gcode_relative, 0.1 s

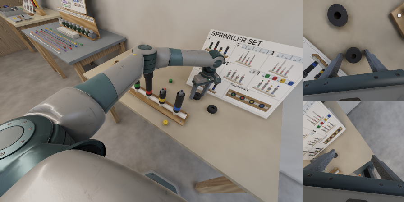R 603 -348 418, 0 0 -100, -83 -55 0, 128. L 707 9 16, 0 0 -100, -74 67 0, 78. Base. Camera 124 35 563, 56 31 -77, 48 -88 0

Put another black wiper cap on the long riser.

T2 G91 G1 X0.0 Y0.0 Z0.0 A0.0 B0.0 C0.0 S43.9
